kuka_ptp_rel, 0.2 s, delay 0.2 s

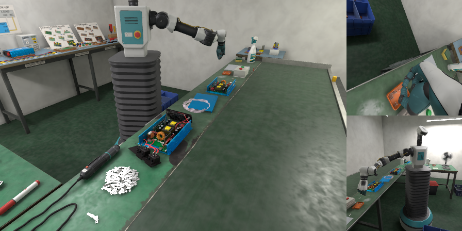R joints 5 70 79 66 -67 -16, 385 -656 127, -28 -18 -94, 96 4 -29, 0, tips 18 39 106, 19 54 108, 7 45 64, -10 41 58, -22 42 52. Torso joints 330. Base. Camera -1449 -351 556, 87 5 -48, 6 -100 0

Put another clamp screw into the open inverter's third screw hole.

PTP_REL {A1 0.30, A2 0.18, A3 0.47, A4 3.56, A5 -1.24, A6 -6.38}
